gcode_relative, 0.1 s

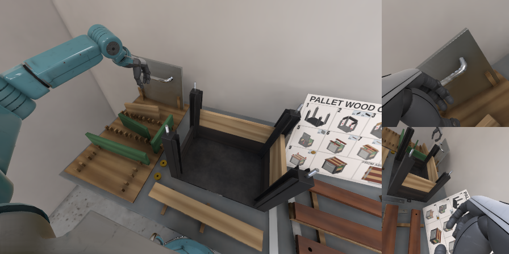R 399 -499 339, 0 0 -100, 64 76 0, 19, tips 17 23 106, 17 71 107, 6 44 74. L 620 413 220, 1 0 -100, -99 -12 -1, 25, tips 15 -27 125, 24 -67 126, 6 -67 125. Base. Head 20 49. Camera 171 27 559, 62 23 -75, 35 -94 0

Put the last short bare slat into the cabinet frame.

T1 G91 G1 X0.0 Y0.0 Z0.0 A0.0 B0.0 C0.0 S19.8
T2 G91 G1 X-0.6 Y12.0 Z-13.2 A0.0 B0.0 C0.7 S24.7
